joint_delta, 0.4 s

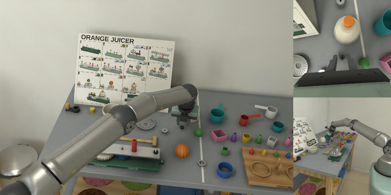R joints 39 72 -1 34 13 60 -39, 675 -467 32, 31 -3 -95, -9 -100 0, 31. Torso joints 532. Base. Camera -473 -351 990, 81 4 -59, 9 -99 5

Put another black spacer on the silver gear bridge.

R500510501502500488497500
